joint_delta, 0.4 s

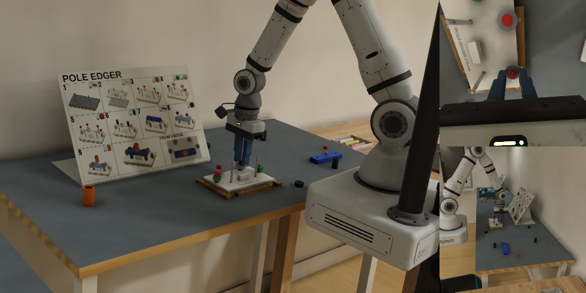R joints -16 27 128 0 25 111, 450 108 55, 0 0 -100, 100 -10 0, 23. Torso joints 510. Base. Camera -563 1262 614, 65 -68 -33, -70 -71 8

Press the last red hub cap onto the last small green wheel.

R552472510500518448505 B500500500
